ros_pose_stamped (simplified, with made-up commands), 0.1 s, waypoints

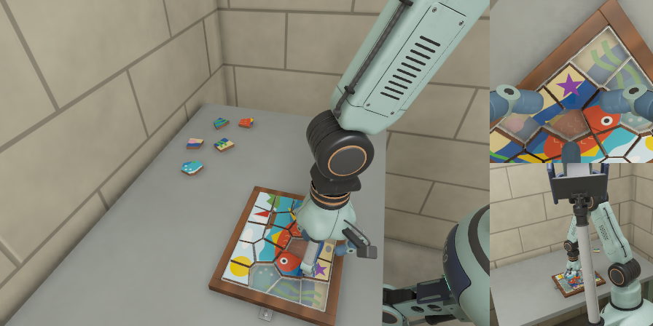R 321 113 76, 0 0 -100, 95 30 0, 53, tips 0 -35 136, 30 17 136, -30 17 136. Base. Camera 315 467 580, 29 -71 -64, -94 -33 -5
pose: {position: {x: 0.3205, y: 0.1132, z: 0.0760}, orientation: {x: 0.592, y: 0.806, z: 0.000, w: 0.001}}
gripper: {position: 0.0535}
thumb: {thumb_x: 0.0000, thumb_y: -0.0346, thumb_z: 0.1362}
index: {index_x: 0.0302, index_y: 0.0172, index_z: 0.1362}
middle: {middle_x: -0.0304, middle_y: 0.0172, middle_z: 0.1360}
base: {forward: 0.0000, left: 0.0000, turn_left: 0.000}

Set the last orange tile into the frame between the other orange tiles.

pose: {position: {x: 0.3206, y: 0.1131, z: 0.0753}, orientation: {x: 0.592, y: 0.806, z: 0.000, w: 0.001}}
gripper: {position: 0.0538}
thumb: {thumb_x: 0.0000, thumb_y: -0.0347, thumb_z: 0.1362}
index: {index_x: 0.0303, index_y: 0.0177, index_z: 0.1363}
middle: {middle_x: -0.0301, middle_y: 0.0167, middle_z: 0.1369}
base: {forward: 0.0001, left: 0.0003, turn_left: 0.000}
